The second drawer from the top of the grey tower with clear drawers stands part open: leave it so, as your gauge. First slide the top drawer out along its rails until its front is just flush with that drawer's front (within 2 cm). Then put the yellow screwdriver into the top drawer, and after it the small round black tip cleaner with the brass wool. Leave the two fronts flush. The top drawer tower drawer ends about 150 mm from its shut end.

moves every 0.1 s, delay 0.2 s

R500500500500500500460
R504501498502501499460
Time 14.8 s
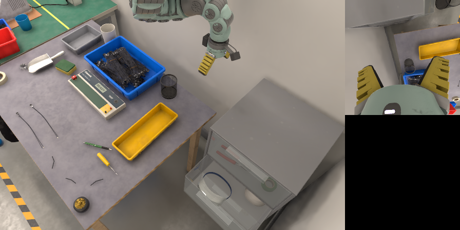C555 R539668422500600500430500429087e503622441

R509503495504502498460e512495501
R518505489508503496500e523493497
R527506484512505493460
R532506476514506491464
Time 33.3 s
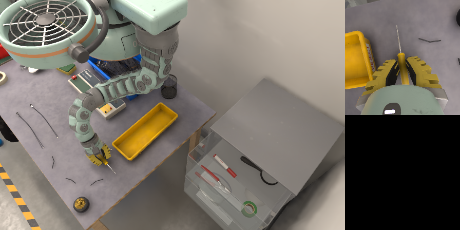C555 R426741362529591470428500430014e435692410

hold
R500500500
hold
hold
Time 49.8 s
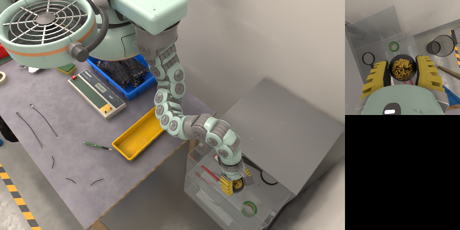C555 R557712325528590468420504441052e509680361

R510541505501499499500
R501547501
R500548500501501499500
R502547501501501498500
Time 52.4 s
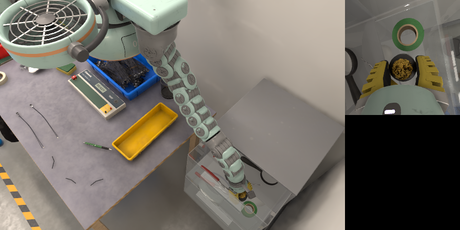C555 R572767333533591474423510437052e530701374

hold
R500499500
R500494500
R500485500
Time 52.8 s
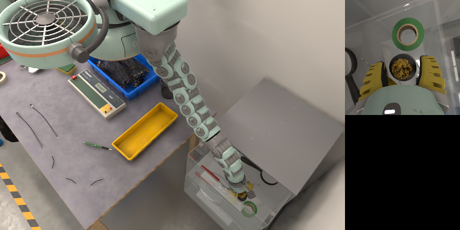C555 R572767333533591474423510437064e531701374

R499474499
R497466498
R495458496
R492451494499500501500
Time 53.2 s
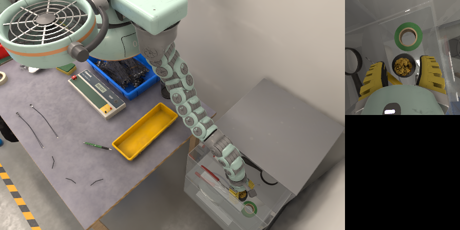C555 R572761333533591474423510436064e527701374

R491447493498499501500
R492447494
R494447495499499501500
R496446496499499502516
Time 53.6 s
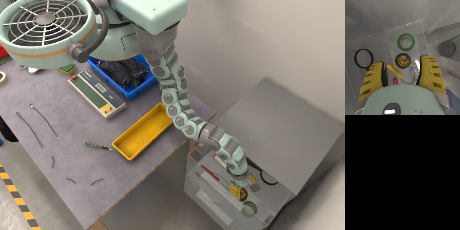C555 R569742331533590472424508436064e519696371

R496445497499500502500
R493445495499501501500
R484449491499504501500e490464485
R475455486500507501500e481464483
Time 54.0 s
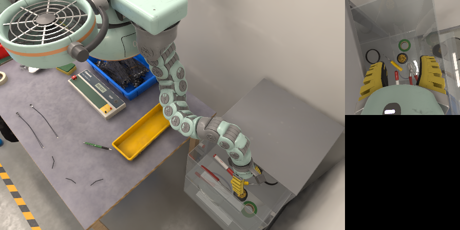C555 R567721330531590470424505435064e517686366

R473465485501509501500
R477477488501507500500
R487488493501505500500
R494495497
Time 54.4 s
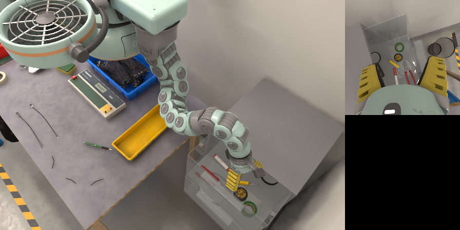C555 R559703326528590467419504441081e512674360

hold
hold
hold
hold
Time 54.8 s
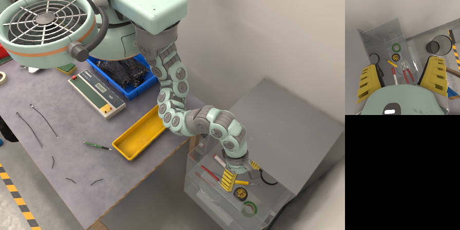C555 R556700324527590467417504445081e510672358

hold
hold
hold
hold
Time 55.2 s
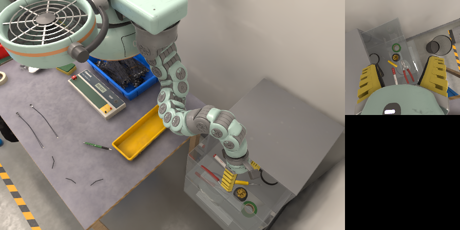C555 R556700324527590467417504445081e510672358

hold
hold
hold
hold
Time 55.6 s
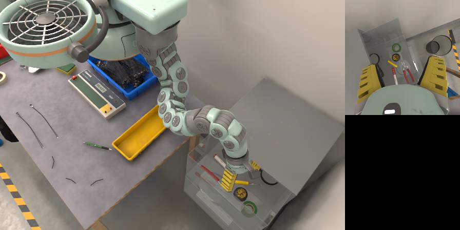C555 R556699324527590467417504445081e510672358

done
